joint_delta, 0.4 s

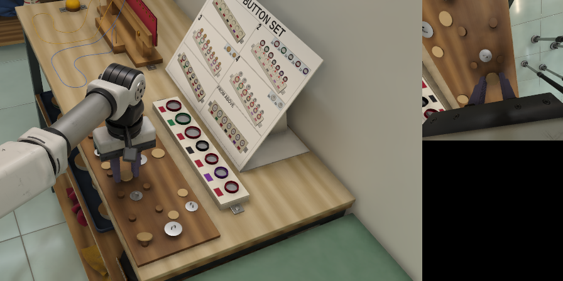R joints 58 105 -87 126 -76 83 -49, 624 44 32, 1 1 -100, -89 -45 -1, 29. Torso joints 551. Camera 716 -663 774, 8 74 -67, 100 -2 10

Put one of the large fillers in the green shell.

R378525510399535523525495
